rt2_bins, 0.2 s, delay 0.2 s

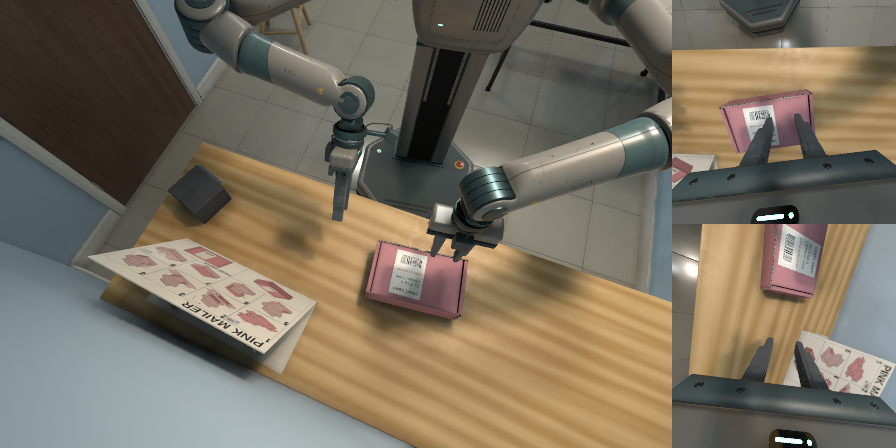R 622 -212 1016, 53 -1 -85, 85 -2 53, 40. L 667 43 994, 6 0 -100, 3 100 0, 40. Base. Camera 954 -107 1753, -37 -13 -92, -23 97 -5

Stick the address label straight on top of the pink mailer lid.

0 128 128 128 128 128 128 175 127 159 142 128 128 128 176 128 128 128
